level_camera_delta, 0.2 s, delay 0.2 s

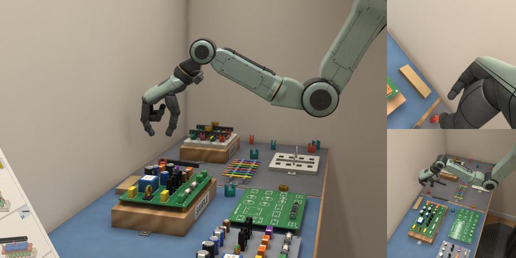R -93 317 1455, 1 99 12, -100 0 2, 17, tips 20 28 148, 21 77 149, 8 53 89, -14 48 79. Base. Camera 1320, 0 21 98, 100 -2 0

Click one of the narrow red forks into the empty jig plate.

R502514562505491500503t499500501i499506501m500500501r500500501
